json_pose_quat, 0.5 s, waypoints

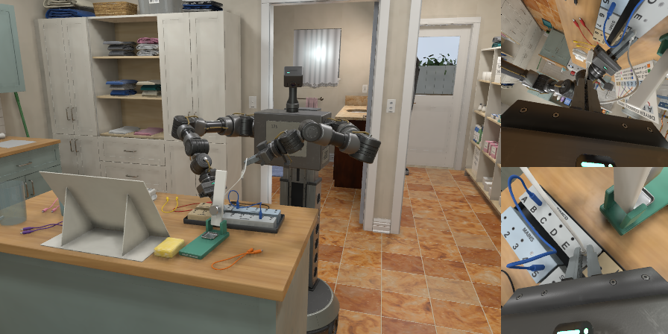R 647 -80 64, 23 57 -79, 93 -37 0, 10. L 564 2 250, -3 -88 -47, 97 9 -23, 3. Base. Camera 1962 682 631, -87 -42 -25, -43 90 0
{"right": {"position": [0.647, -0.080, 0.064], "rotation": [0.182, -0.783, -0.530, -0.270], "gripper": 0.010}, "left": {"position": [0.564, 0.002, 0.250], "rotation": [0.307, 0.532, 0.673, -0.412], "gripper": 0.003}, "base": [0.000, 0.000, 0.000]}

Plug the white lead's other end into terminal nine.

{"right": {"position": [0.647, -0.080, 0.063], "rotation": [0.179, -0.784, -0.531, -0.267], "gripper": 0.022}, "left": {"position": [0.565, 0.002, 0.250], "gripper": 0.004}}
